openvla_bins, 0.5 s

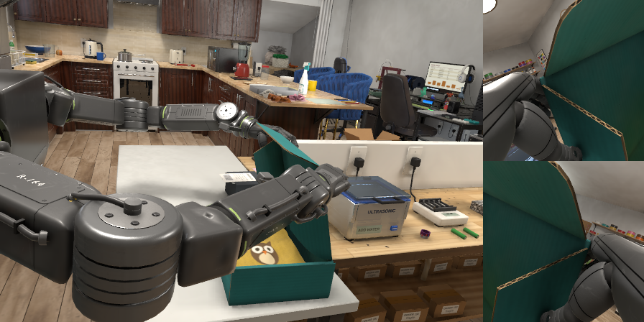R 160 66 743, 11 51 85, 64 -70 33, 57, tips 10 4 104, 17 73 105, 3 74 105, -11 72 102, -23 73 91. L 105 -13 966, 39 89 -23, -81 45 38, 47, tips 7 -10 104, 17 -69 106, 3 -72 105, -11 -76 102, -22 -72 92. Base. Camera 1302, 9 -95 -31

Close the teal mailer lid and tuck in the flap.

117 134 127 129 131 117 141 127 130 128 128 126 129 128 124 128 128 125 128 128 124 128 118 134 127 130 131 117 171 131 131 128 128 126 128 128 126 128 128 128 128 128 127 128 128 128 128
